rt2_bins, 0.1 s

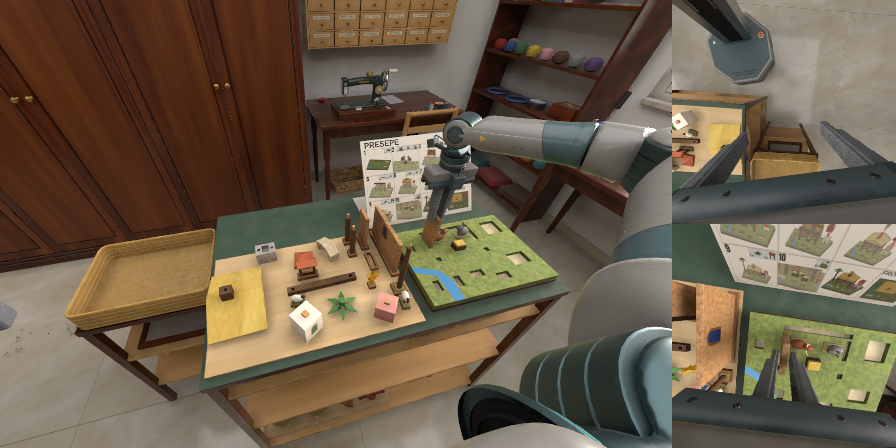R 536 -577 942, -1 0 -100, -21 -98 0, 19. L 462 316 1150, 0 0 -100, 0 100 0, 128. Base. Head -27 41. Camera 130 -39 1449, 67 -34 -67, -45 -89 0

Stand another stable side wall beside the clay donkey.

0 132 135 142 128 128 128 217 128 128 128 128 128 128 0 128 128 128 128 128
